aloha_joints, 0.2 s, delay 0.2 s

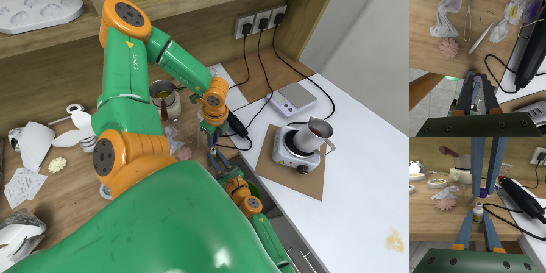R joints 21 -6 -76 57 -54 10 -109, 274 243 18, 20 93 -30, 98 -20 0, 22. L joints -50 116 20 125 -95 53 154, 282 260 76, 1 -1 -100, 98 21 1, 19. Torso joints 841. Camera 92 56 570, 31 41 -86, 80 -60 0
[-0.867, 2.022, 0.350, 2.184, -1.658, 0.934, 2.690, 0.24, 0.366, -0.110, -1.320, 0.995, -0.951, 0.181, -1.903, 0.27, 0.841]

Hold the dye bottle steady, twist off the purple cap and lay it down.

[-1.014, 2.034, 0.383, 1.809, -1.463, 0.856, 2.014, 0.12, 0.367, -0.109, -1.320, 0.995, -0.951, 0.182, -1.903, 0.15, 0.840]
